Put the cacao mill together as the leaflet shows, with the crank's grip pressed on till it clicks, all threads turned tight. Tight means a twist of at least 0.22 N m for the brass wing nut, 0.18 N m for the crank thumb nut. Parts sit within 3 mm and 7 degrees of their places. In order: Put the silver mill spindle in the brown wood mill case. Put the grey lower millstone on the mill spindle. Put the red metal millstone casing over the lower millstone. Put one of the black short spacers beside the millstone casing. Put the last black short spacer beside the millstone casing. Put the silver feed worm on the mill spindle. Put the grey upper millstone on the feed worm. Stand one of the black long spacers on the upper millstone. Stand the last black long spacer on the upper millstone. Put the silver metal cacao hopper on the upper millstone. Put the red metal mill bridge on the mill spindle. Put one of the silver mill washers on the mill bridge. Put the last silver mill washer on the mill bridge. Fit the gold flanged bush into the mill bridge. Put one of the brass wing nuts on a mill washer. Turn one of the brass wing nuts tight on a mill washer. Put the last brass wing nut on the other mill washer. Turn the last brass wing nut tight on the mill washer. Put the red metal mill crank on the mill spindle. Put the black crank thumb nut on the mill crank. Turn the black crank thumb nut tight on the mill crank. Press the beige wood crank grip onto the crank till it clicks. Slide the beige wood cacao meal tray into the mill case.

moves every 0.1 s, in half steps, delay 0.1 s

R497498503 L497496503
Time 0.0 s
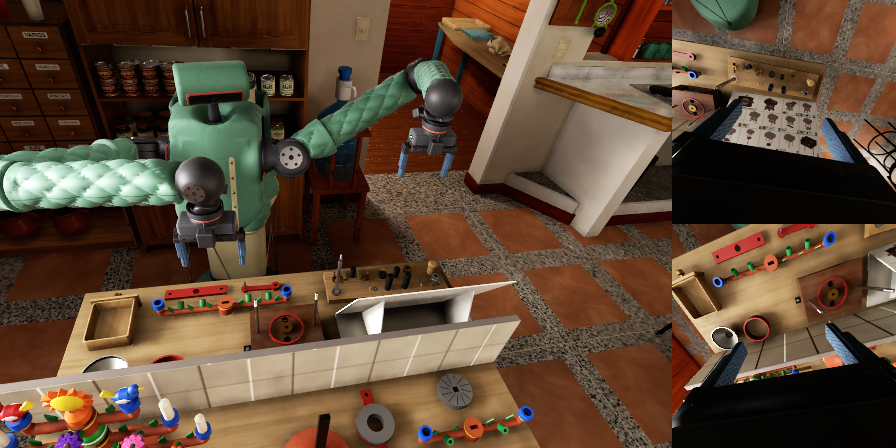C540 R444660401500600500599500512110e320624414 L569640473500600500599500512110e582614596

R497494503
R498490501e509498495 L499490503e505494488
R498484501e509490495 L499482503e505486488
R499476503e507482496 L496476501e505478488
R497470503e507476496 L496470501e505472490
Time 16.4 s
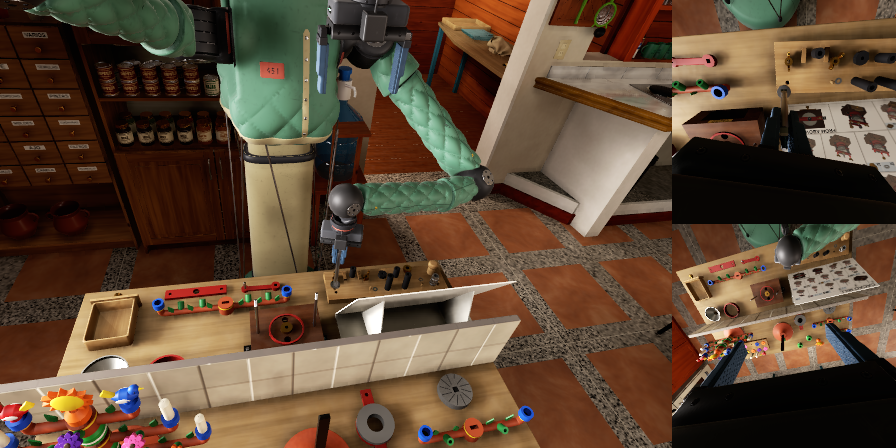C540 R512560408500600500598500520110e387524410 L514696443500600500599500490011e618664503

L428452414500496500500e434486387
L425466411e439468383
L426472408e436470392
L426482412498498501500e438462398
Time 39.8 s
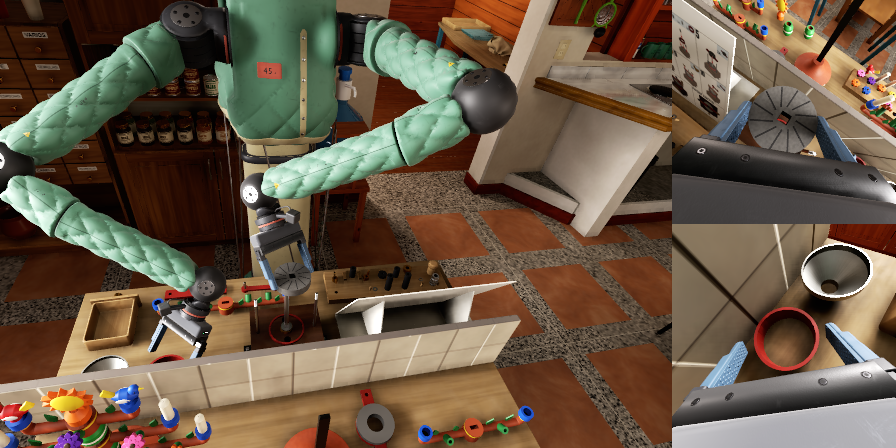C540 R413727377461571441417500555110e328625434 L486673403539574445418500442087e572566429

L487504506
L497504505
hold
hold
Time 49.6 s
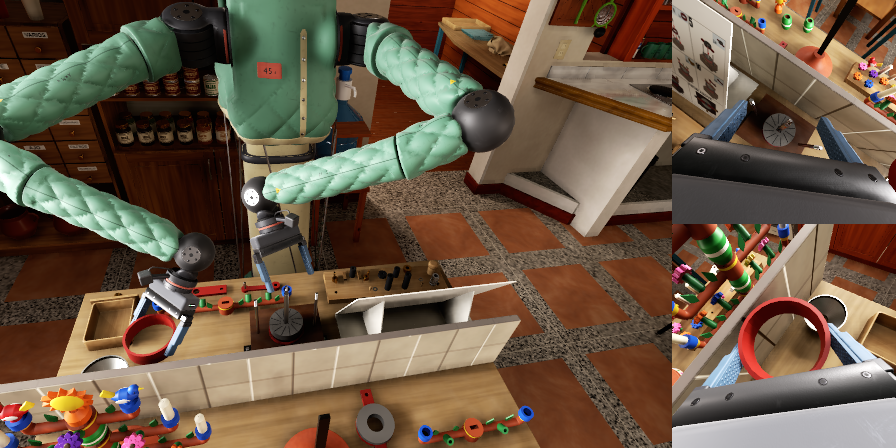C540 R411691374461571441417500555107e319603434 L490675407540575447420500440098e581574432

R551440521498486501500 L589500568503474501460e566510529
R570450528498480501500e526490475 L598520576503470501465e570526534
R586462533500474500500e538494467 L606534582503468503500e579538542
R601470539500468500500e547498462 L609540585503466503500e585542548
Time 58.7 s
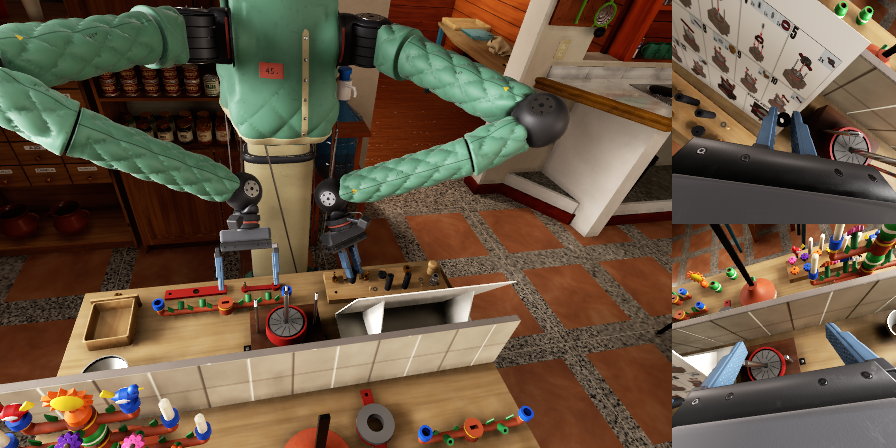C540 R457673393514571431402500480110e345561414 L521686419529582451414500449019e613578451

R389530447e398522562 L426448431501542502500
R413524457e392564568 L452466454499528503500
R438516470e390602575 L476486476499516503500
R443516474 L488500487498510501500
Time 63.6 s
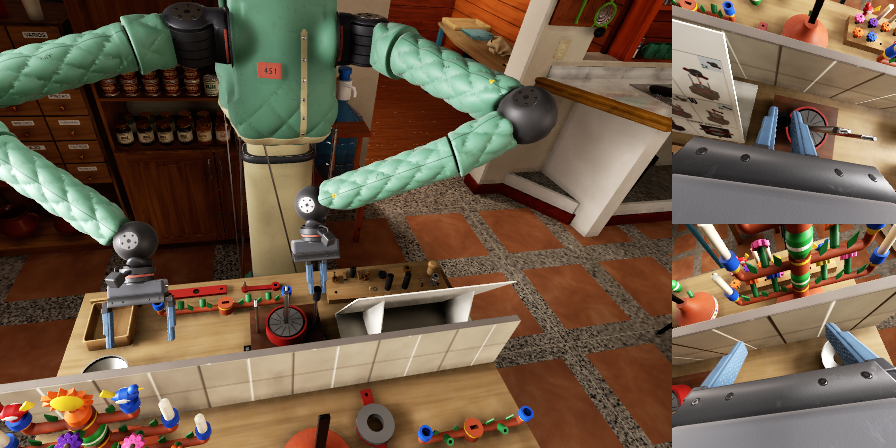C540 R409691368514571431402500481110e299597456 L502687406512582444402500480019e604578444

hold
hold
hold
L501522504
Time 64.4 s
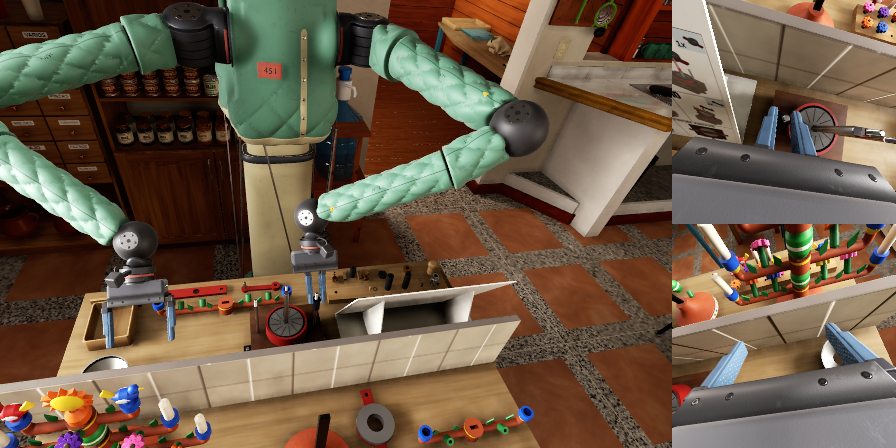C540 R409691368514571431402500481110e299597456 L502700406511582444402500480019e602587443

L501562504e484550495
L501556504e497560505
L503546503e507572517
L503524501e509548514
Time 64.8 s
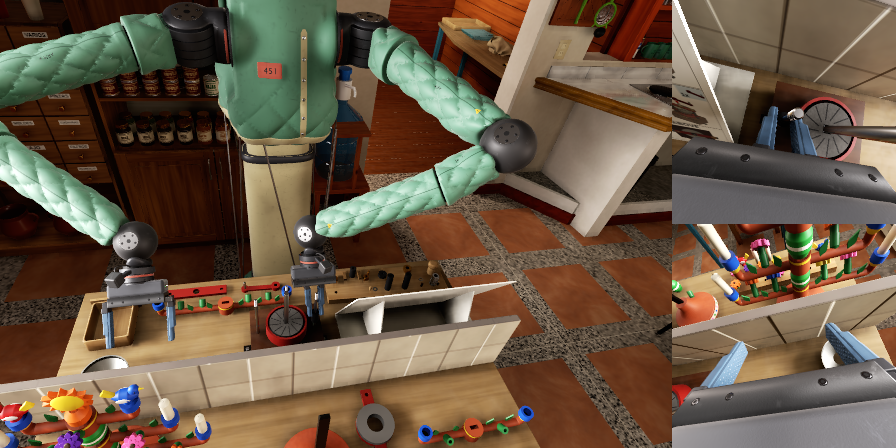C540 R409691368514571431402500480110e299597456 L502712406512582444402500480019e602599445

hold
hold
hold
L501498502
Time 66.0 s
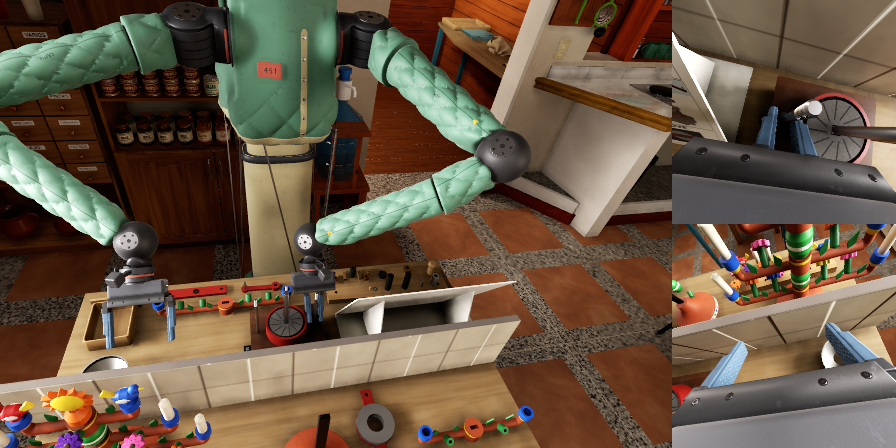C540 R409691368514571431402500480110e299597456 L502716406512582444402500480019e602603446

hold
L503498501
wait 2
L501498502500500500510
L501498502500500500503
R512496511500498500500e506512494 L501488504
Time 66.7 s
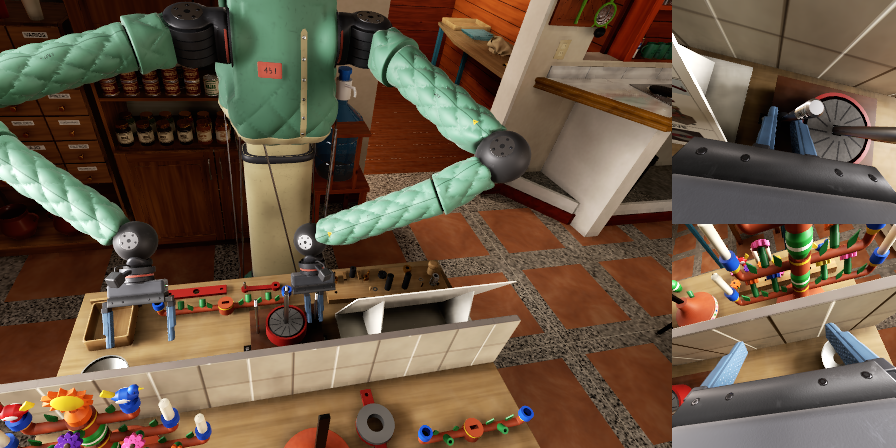C540 R409691368514571431402500481110e299597456 L502716406512582444402500480026e602603446

R534494527500492500500e504532501 L501468504
R553492542500486500460e506552506 L501446504
R568492554498480501460e509562508 L501428504
R578492561498476501460e513566506 L501410502
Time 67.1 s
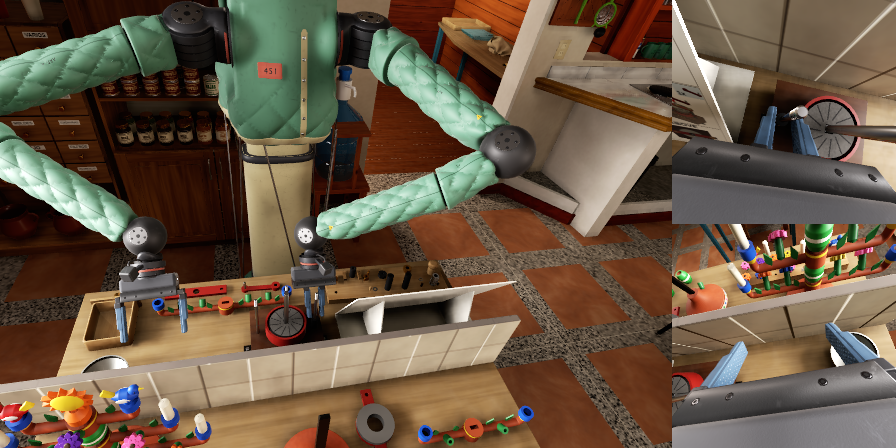C540 R419690375520571432404500472105e299605458 L502707406512582444402500480022e604597446

R592492571500472500460e519568500 L501396502
R603492578500470500460e525568494 L508396504
R605492580500470500471e532560483 L516418510
R608494583499468498500e539554477 L533446519
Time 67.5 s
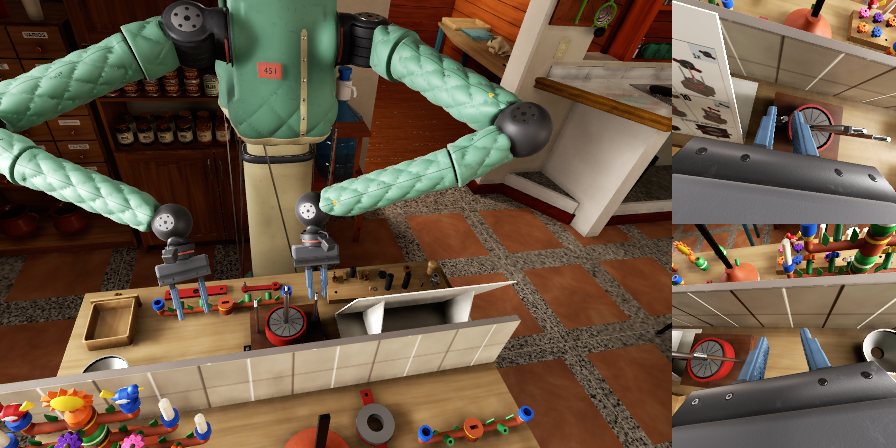C540 R438689391533571438412500453036e303618458 L503688407511582444402500480022e608584447

R608494583499468498500e540544468 L557474532
R606494584500468500500e548538459 L577496545500500500519
R612492586500468500500e555540455 L592514552
R610500587500468500500e561542453 L605528559
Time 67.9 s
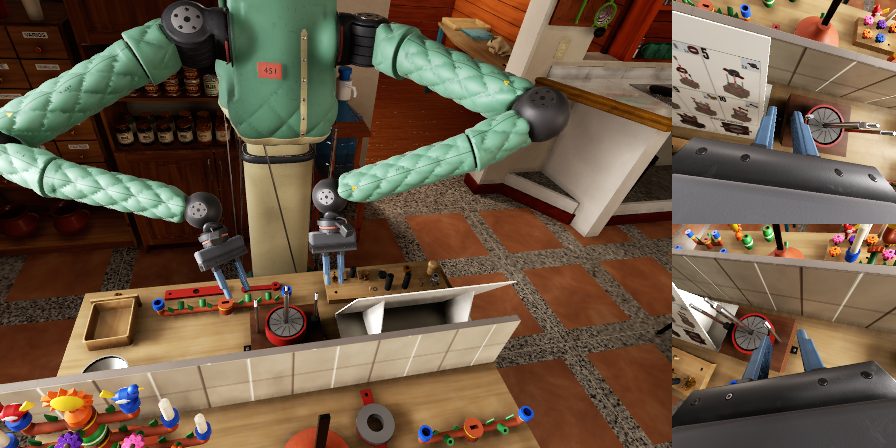C540 R461688408547571447425500434036e312627451 L518686415511582444402500480040e622581459

R605512584500468500500e563552461 L609538564
R603522585500468500500e569564467 L614542567
R603528587500468500500e575570472 L616542568
R603532585500468500500e580570474 L616540568
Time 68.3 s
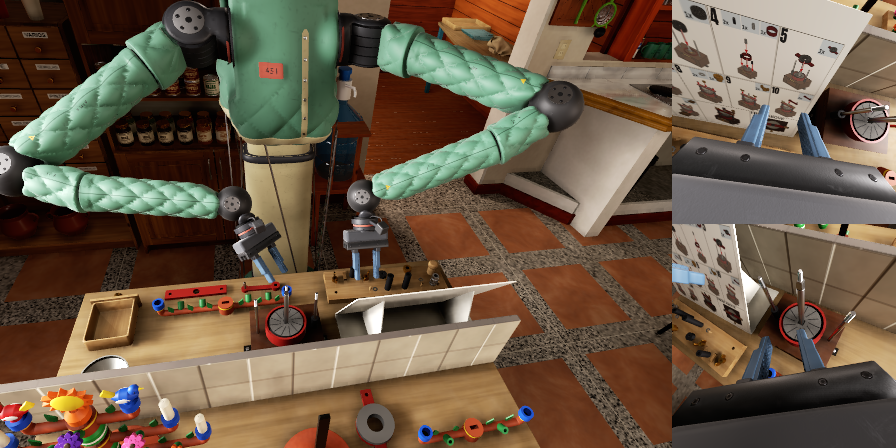C540 R482692425557571459442500419036e326640445 L541694428511582444402500480041e640584480

R605540586500468500500 L616540568
R603544585500468500500 L614540567
R603546587500468500500e596554471 L616540566500500500500e559500632
R600546583499468498500e597544469 L614538567e548496632
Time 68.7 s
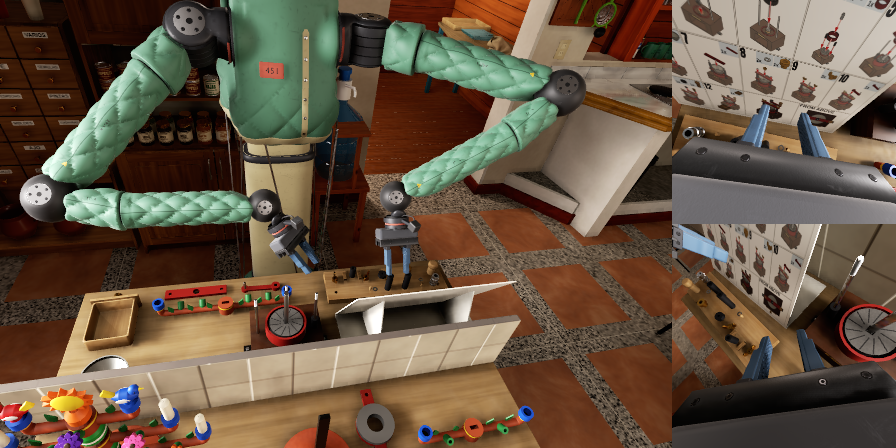C540 R504701442565571473462499408036e344654440 L565703441511582444402500481041e655585509

R598548584499468498500e602540470 L613540565e541498634
R593552581500470500500e601538474 L608544562e533514643
R582552572500474500500e594532480 L596544557e525530643
R570552562502476499500 L583544551e516528621
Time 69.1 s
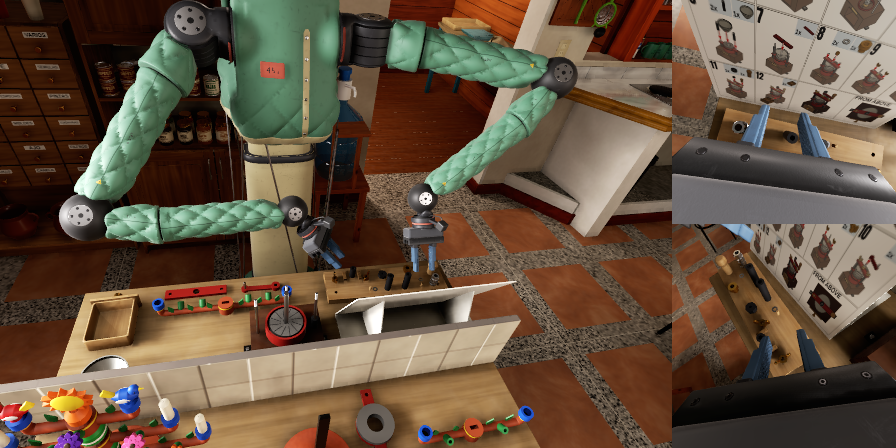C540 R524712458569571487482499402036e364662436 L588712454511582444402500481041e662587539

R551540547502482499500 L563534539e507522586
R535528531500488500500 L543522524e503514554
R522522522500492500500 L529518518e500512532
R513516515500494500500 L516512512e500510519
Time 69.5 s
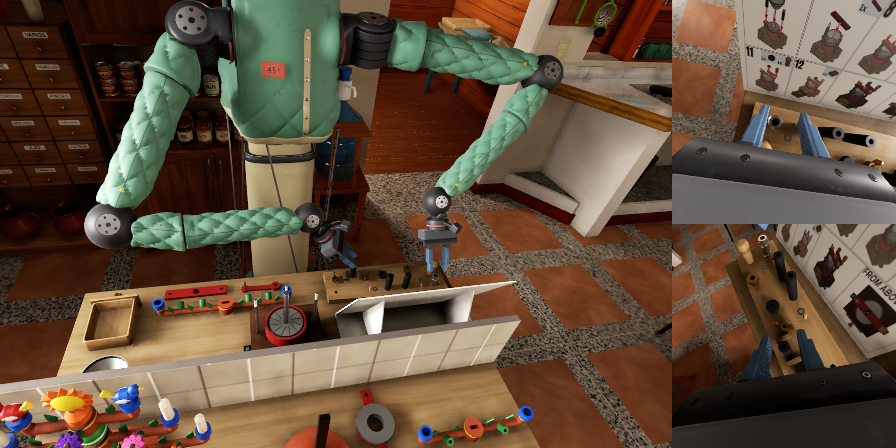C540 R533720466570571494492500400036e374666434 L599719460511582444402500480041e663591554

R505508509 L506506506
R501502504
hold
hold
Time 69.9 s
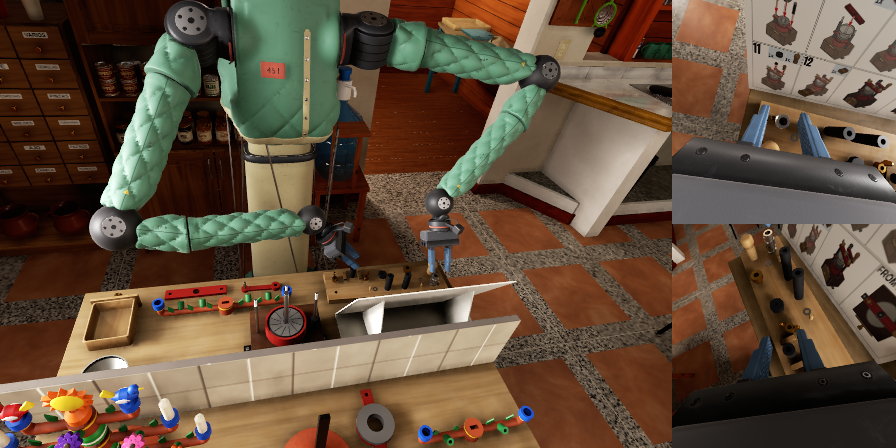C540 R534721467570571495493500400036e376666434 L600720461511582444402500480041e663592556

hold
hold
R494498500 L496496501
R492498501 L494496500
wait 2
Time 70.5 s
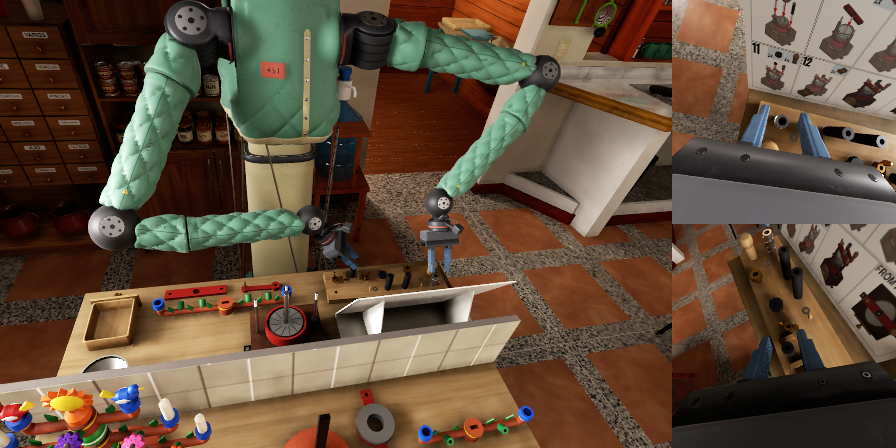C540 R533721467570571495493500400036e375666435 L599720460511582444402500480041e663592555

hold
hold
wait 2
R496520501
R494540502
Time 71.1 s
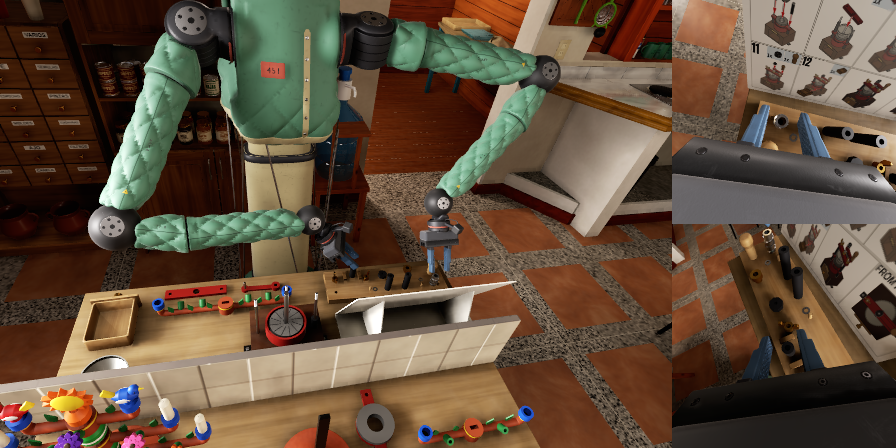C540 R533723467570571495493500400036e375667435 L599720460511582444402500480041e663592555

R495540504
R497526503
R498512501
hold
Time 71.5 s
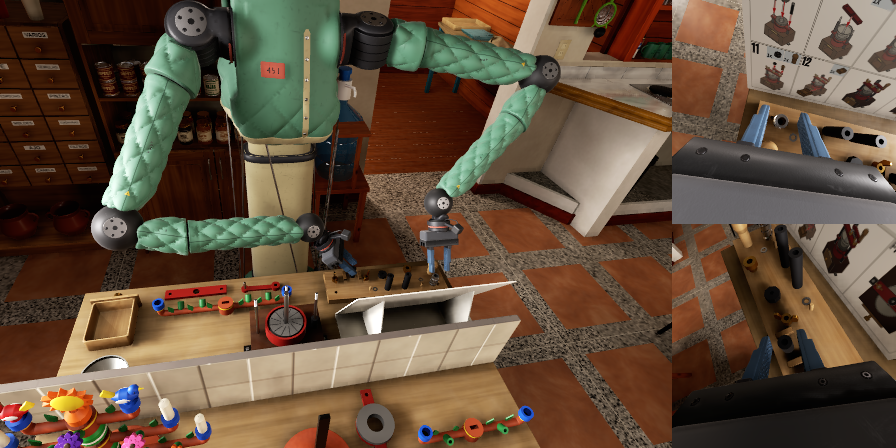C540 R533729467570571495493500400036e374670438 L599720460511582444402500480041e663592555

hold
R499498503500500500474
hold
hold
hold
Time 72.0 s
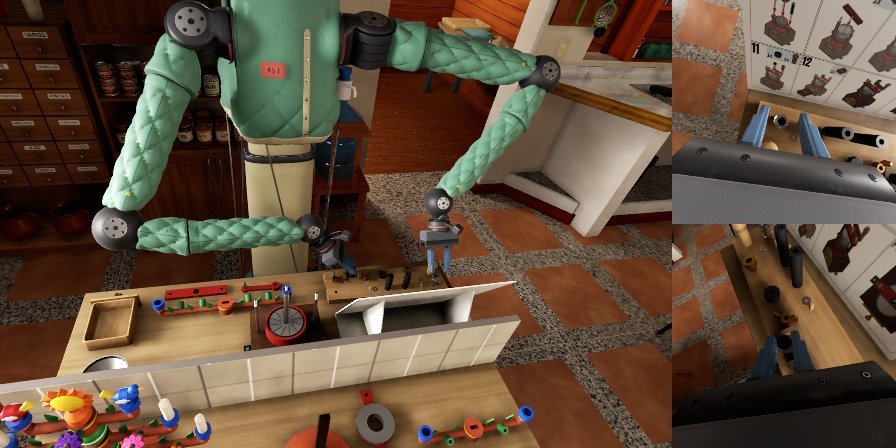C540 R533729467570571495493500400019e374670438 L599720460511582444402500480041e663592555

hold
hold
R498478501e507484483
R496456499
R492436494
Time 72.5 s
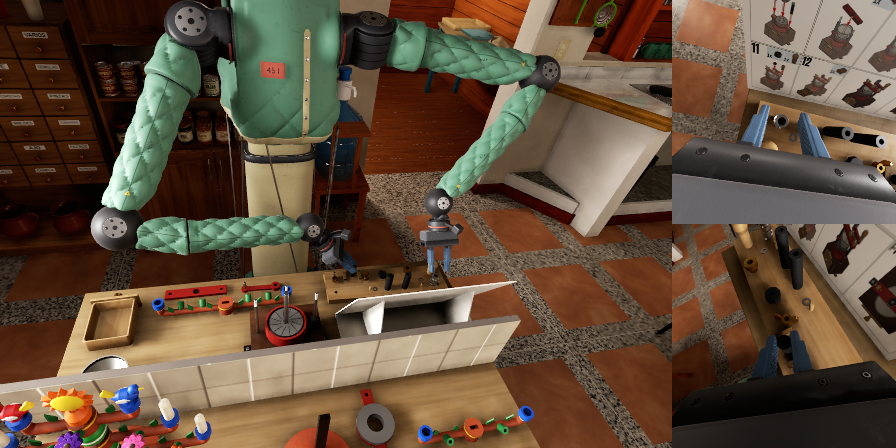C540 R533725467570571495493500400019e374667436 L599720460511582444402500480041e663592555

R482428485e490458468
R464414467e471434457
R448406447e451414451
R434406431e435402454
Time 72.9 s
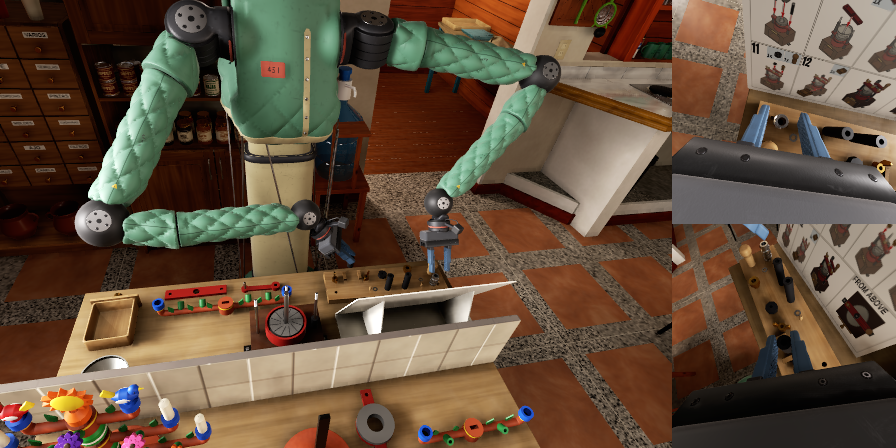C540 R527709460570571495493500400019e367656429 L599720460511582444402500480041e663592555

R424412421e425392461
R415418412e413384471
R412424408e412378480
R409430405e412376488
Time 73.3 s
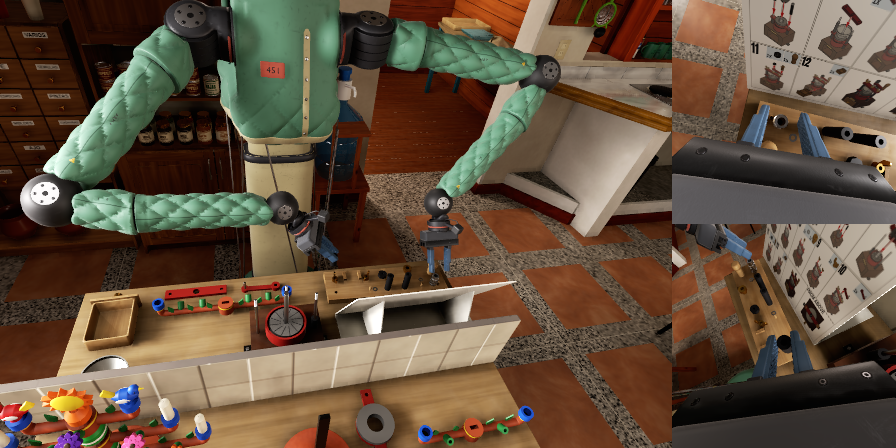C540 R510692442570571495493500400019e349633424 L599720460511582444402500480041e663592555

R408432403e415374498
R409436407e422380506
R408436403e426380513
R406452404e437390518
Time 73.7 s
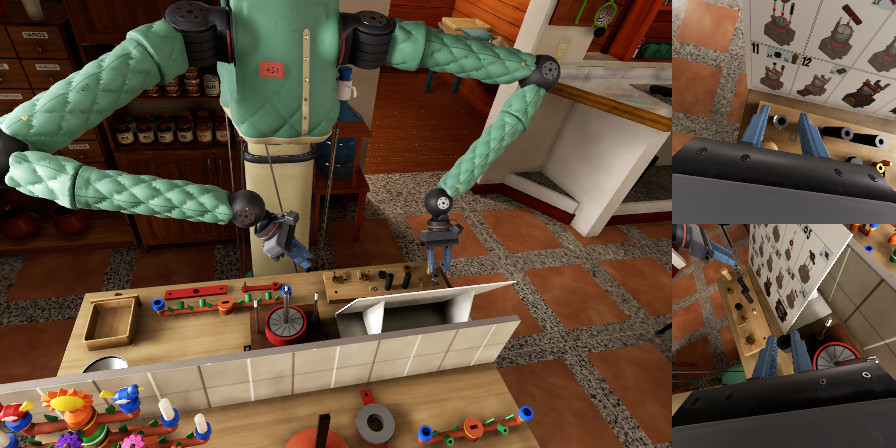C540 R491679422570571495493500400019e331608426 L599720460511582444402500480041e663592555

R411464407e447412523
R418480415e457438524
R431492430e469462520
R445508446e483478512
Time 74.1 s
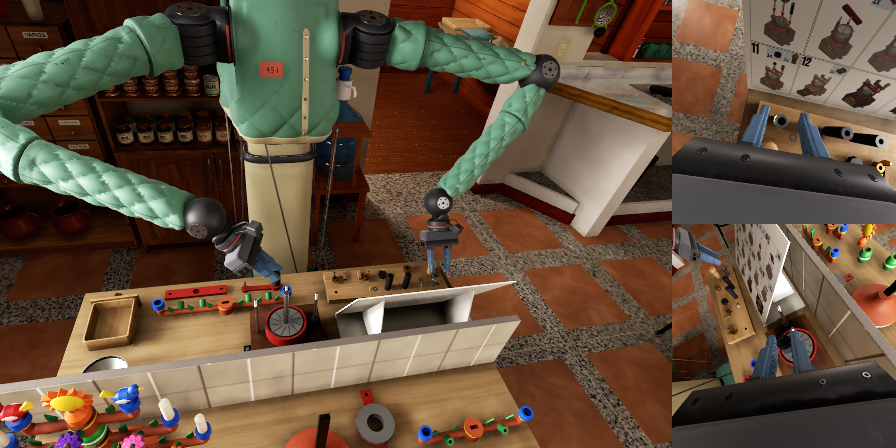C540 R475674404570571495493500400019e319594432 L599720460511582444402500480041e663592555

R460516460e492494507
R476520476
R486514488
R492512496
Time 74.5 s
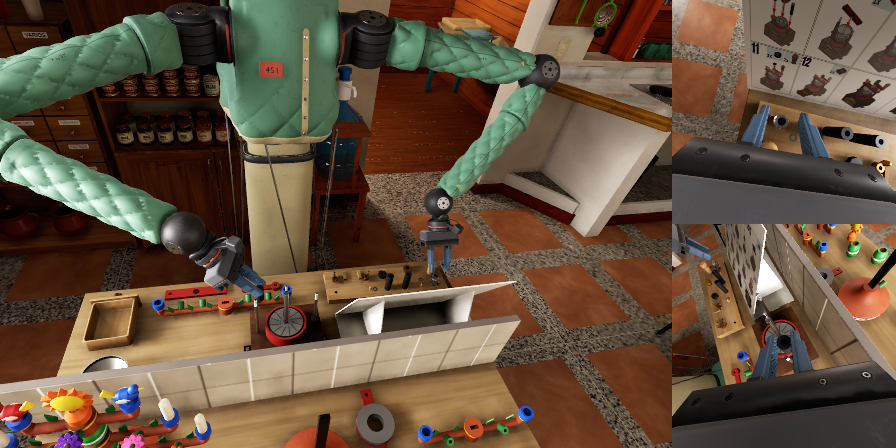C540 R469678397570571495493500400019e317593434 L599720460511582444402500480041e663591555

R496508501
R499504504
hold
hold
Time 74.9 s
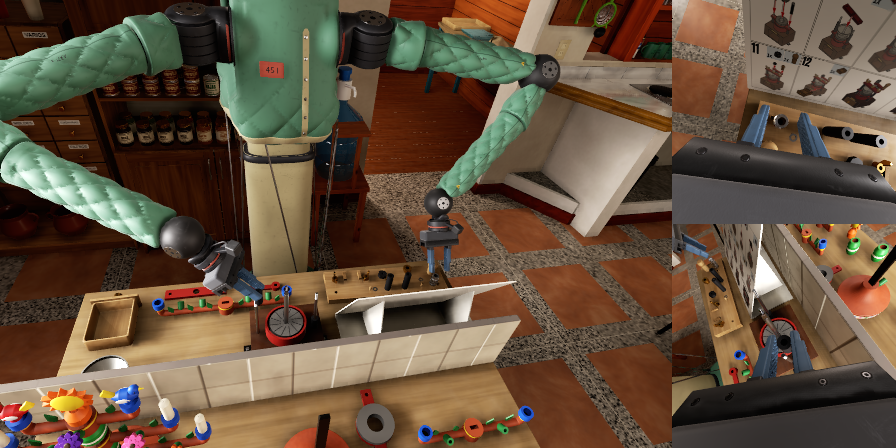C540 R469679397570571495493500400019e318594434 L599720460511582444402500480041e663591555

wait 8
R497498505
R494500508
R490500509
R488500510
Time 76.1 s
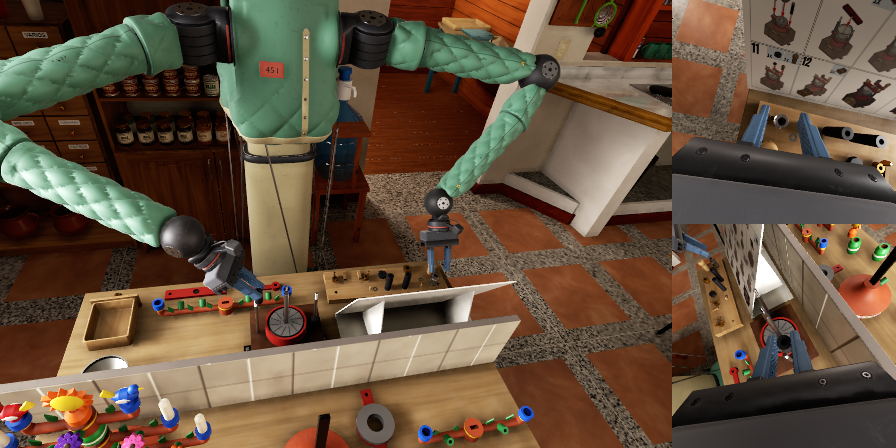C540 R468680398570571495493500400019e317594434 L599720460511582444402500480041e663591555

R490500509
R490500509
R492500507
R494502506
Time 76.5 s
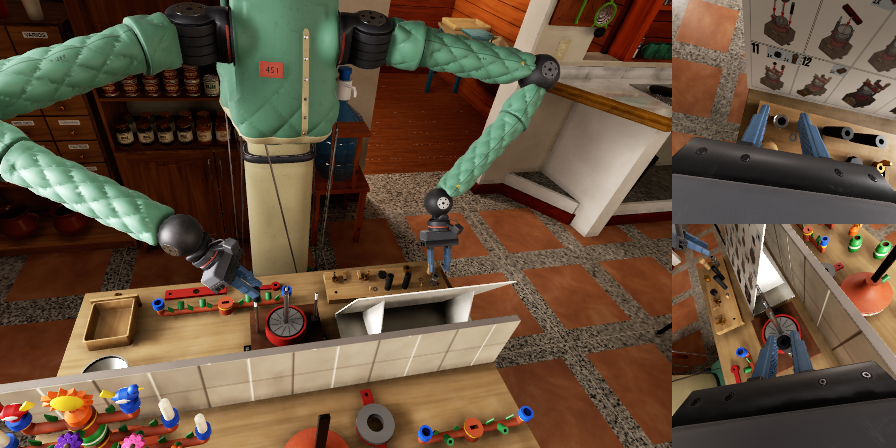C540 R467680400570571495493500400019e315594436 L599720460511582444402500480041e663591555

R495506504
R497508503
R497508503
R499508503
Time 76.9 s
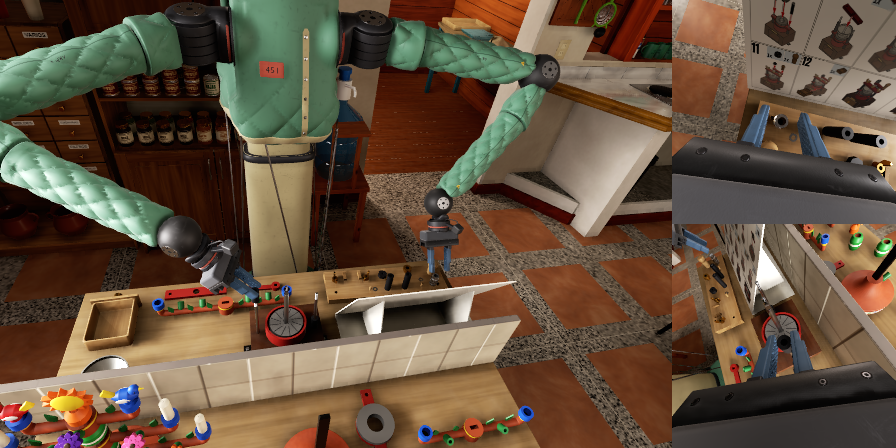C540 R466682400570571495493500400019e315595436 L599720460511582444402500480041e663591555

R499510503
R499510503
R497508503
R497508503
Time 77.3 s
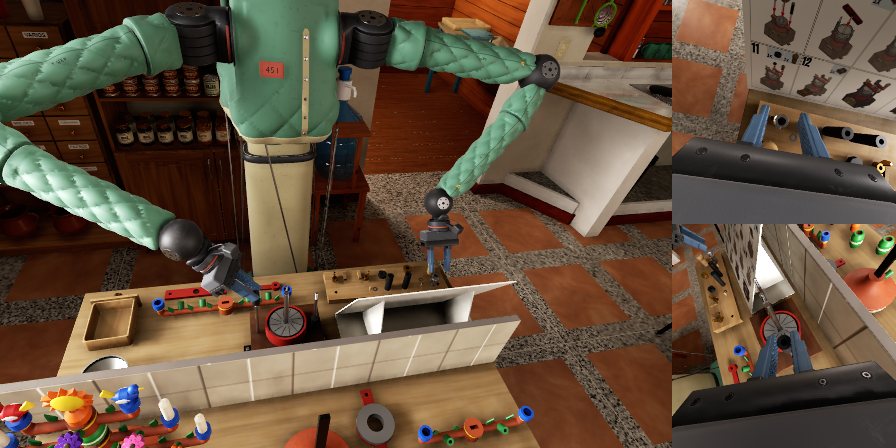C540 R466684400570571495493500400019e316596436 L599720460511582444402500480041e663591555

R499508503
R499508503
R499508503
R496508501e512502490
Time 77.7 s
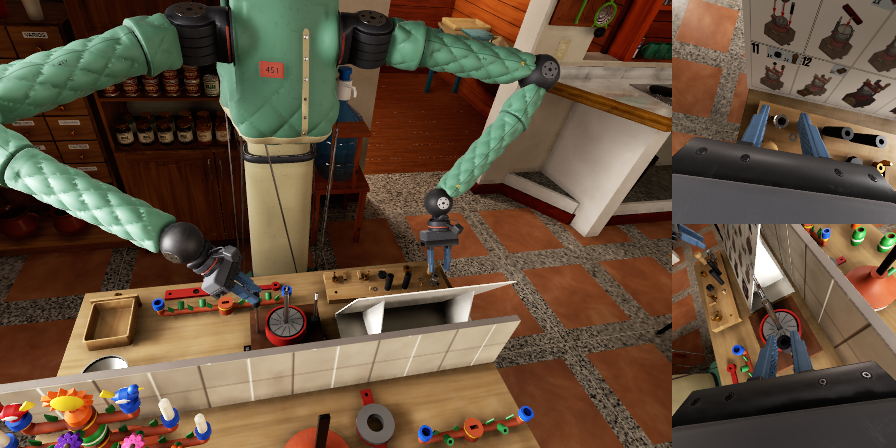C540 R466687400570571495493500400019e316597436 L599720460511582444402500480041e663591555

R498506501
hold
hold
R497498503
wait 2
R499522503
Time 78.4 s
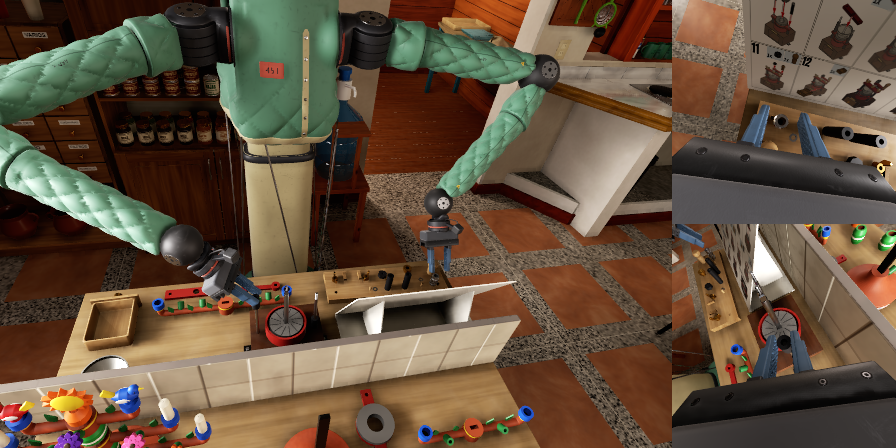C540 R466688400570571495493500400019e317597435 L599720460511582444402500480041e663592556

R499546503
R499560503
R499560503e526526483
R497564503
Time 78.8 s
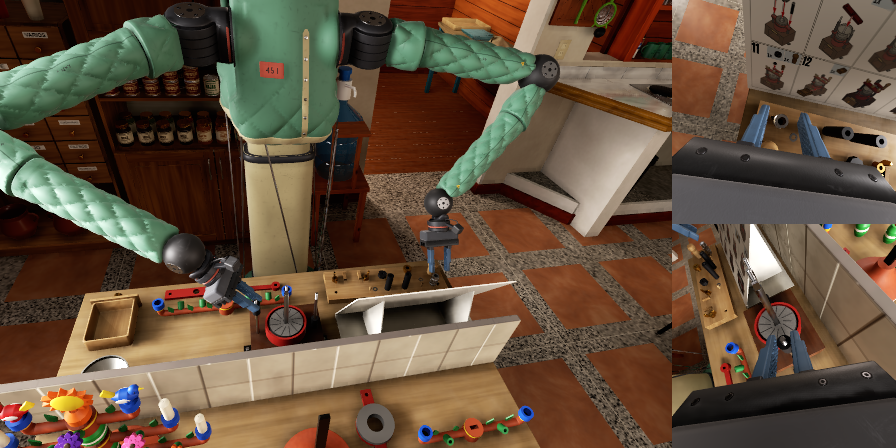C540 R467697400570571495493500400019e320602434 L599720460511582444402500480041e663592556

R497562503
R497562503
R499556503
R499542503
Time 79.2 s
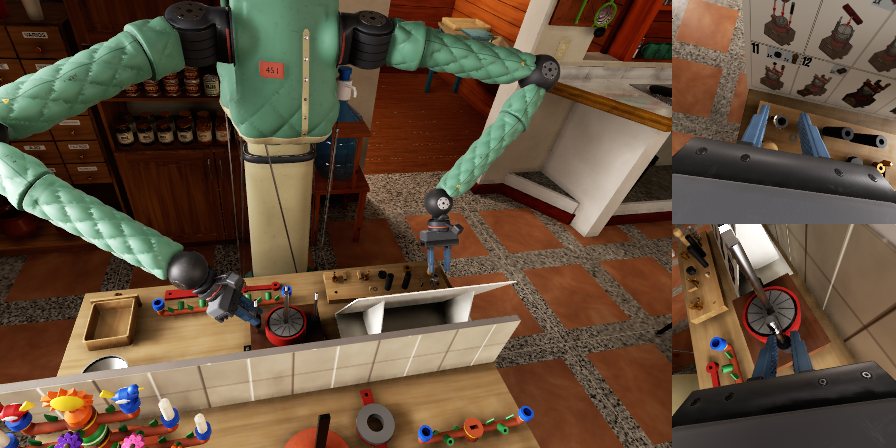C540 R466711400570571495493500400019e323609433 L599720460511582444402500480041e663592556

R499526503
R499510503
hold
hold
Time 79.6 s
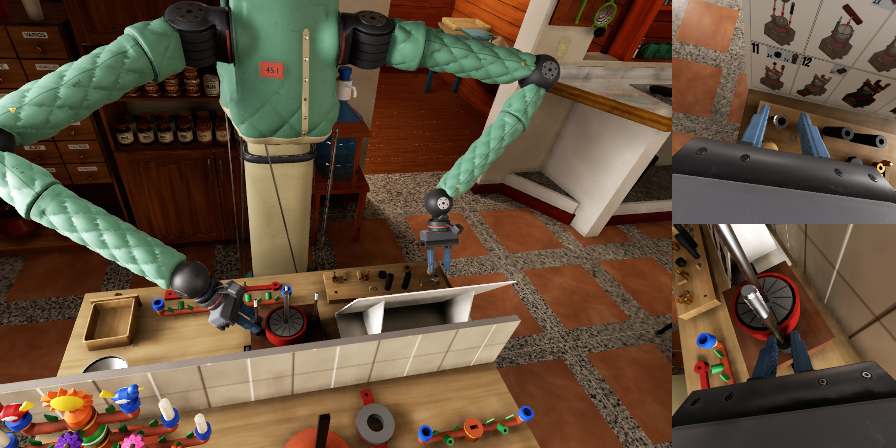C540 R466716400570571495493500400019e324611432 L599720460511582444402500480041e663591556

hold
R499498503500500500512 L496524501e497522478
Re511494488 L494550502e495540472
L495552504e494542475
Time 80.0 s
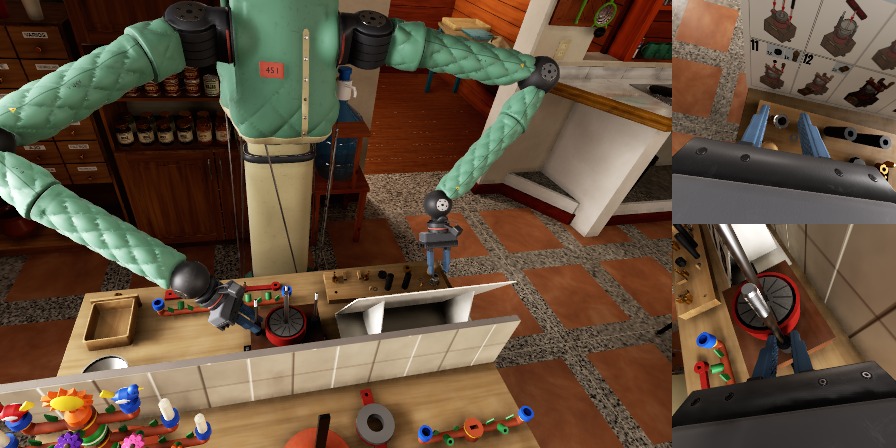C540 R466716400570571495493500400031e324611432 L599725460511582444402500480041e663595553

L497534503e495528478
L499518503e497516484
hold
hold
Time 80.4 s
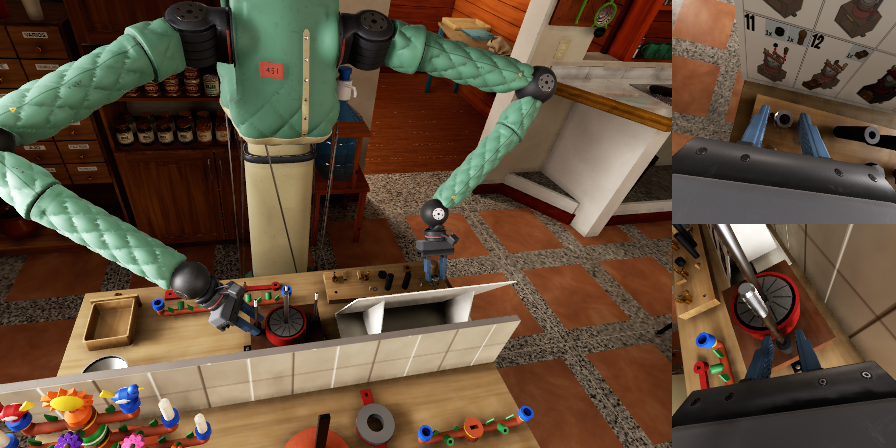C540 R466716400570571495493500400031e324610432 L599731461511582444402500480041e662599552

L498496501500500500473
hold
hold
hold
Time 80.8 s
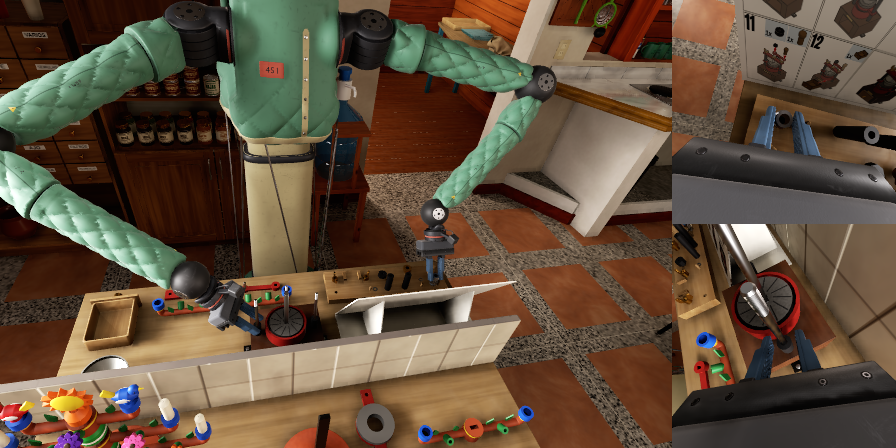C540 R466716400570571495493500400031e324610432 L599730461511582444402500480024e662599552

hold
hold
R499478503 L497480503
R499458503 L496462501
R499436503 L491450499
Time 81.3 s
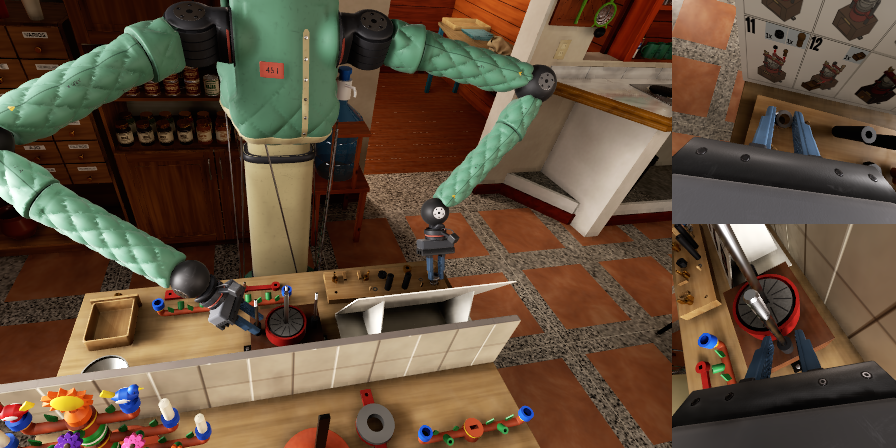C540 R466712400570571495493500400031e323608432 L599727461511582444402500480024e662597554

R497422505 L479444494
R497408505e485454500 L458436482500502500500
R496398501 L435428468500504500500
R484416497501500504500 L418432459500506500500
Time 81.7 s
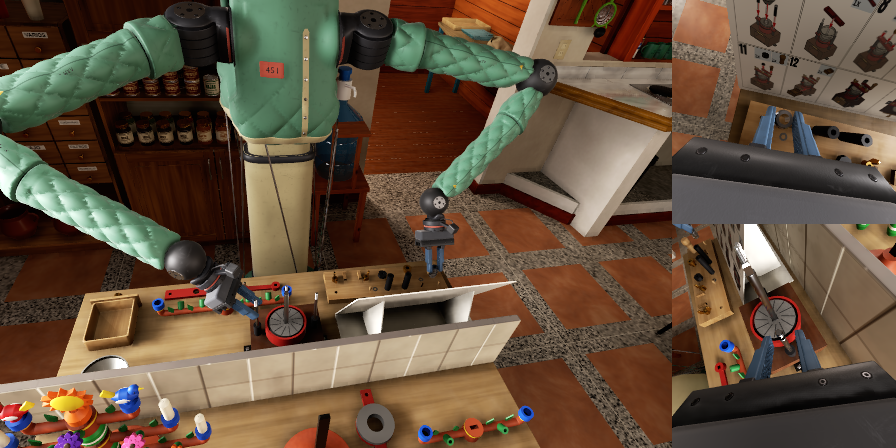C540 R466695400570571495493499400031e318600434 L592715457510582444402500482024e663595554

R467442494502502508500 L406436455500508500500e493510418
R444476490502504514500 L396440449499508498500e489512394
R424504485502508520489 L388444445499506498500
R403526480502508527500 L381448444500506500500
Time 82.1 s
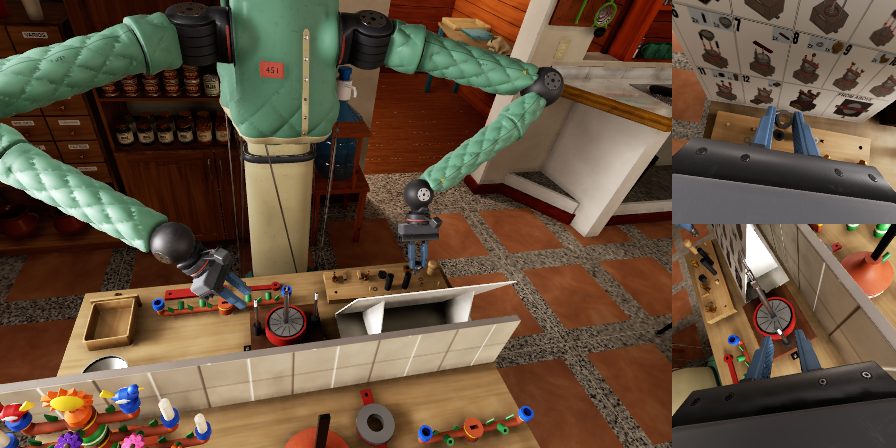C540 R456688398563577494490500401031e312594439 L571703446508582444401500487024e661597535

R388538479503510528500e474484525 L381450444498508501500
R378550478504510532500e478486522 L384452445498508501500
R368558475505512534500e483488518 L383454443498508501500
R366558474507512536500e486492515 L383454443500508500500
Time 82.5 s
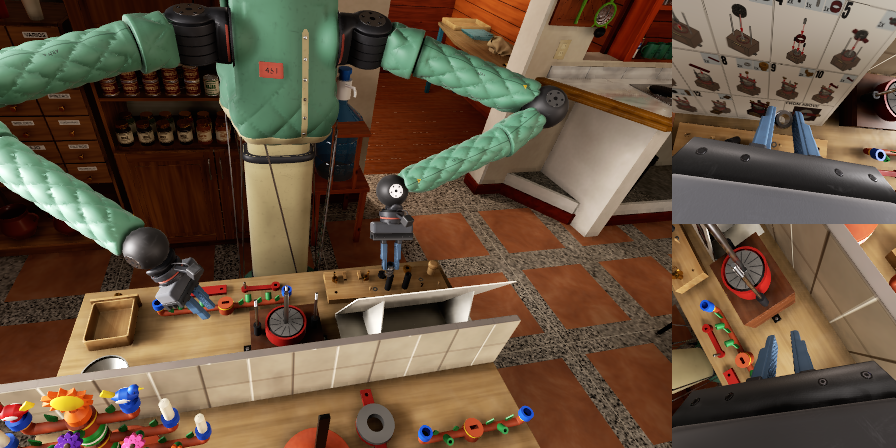C540 R431699392544590492483500402020e306591445 L547694434505582443400500492024e653602509

R366554474507512536500e489494512 L386454444500508500500
R369554477507512536500e494496506 L386454444500508500500
R369554477507512536500e500500500 L384454445500508500500
R378556478508510533500e508506491 L386452446498508501500
